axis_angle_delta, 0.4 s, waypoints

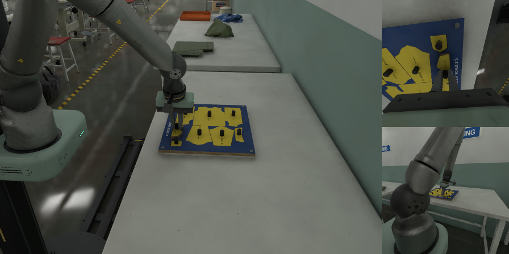R 478 96 47, 0 26 -97, -100 2 0, 12. Base. Camera 585 -787 541, -6 87 -49, 100 7 0

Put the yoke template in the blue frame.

position: 0.0 0.0 -1.1; gripper: 0.0
base: 0.0 0.0 0.0
